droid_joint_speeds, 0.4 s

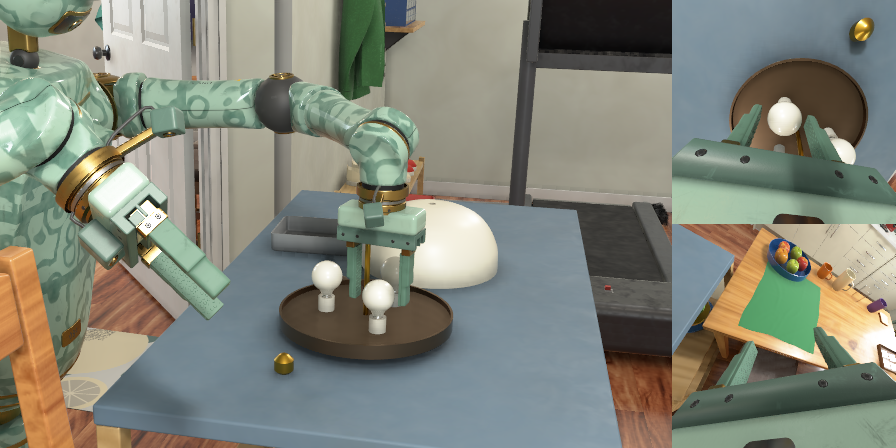R joints 138 92 -103 131 -141 86 -19, 510 -425 242, 78 -13 -62, 31 -77 56, 80. L joints 108 6 -95 62 -117 106 -81, 606 24 82, 1 -1 -100, -97 23 -1, 60. Torso joints 219. Base. Camera 739 -1118 526, -16 94 -29, 98 18 2

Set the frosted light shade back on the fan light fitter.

[0.00, 0.00, 0.00, 0.00, 0.00, 0.00, 0.00, 0.27, 0.35, 0.08, 0.04, 0.20, 0.13, 0.29, -0.02, 0.45, 0.000, 0.000, 0.000, 0.000]
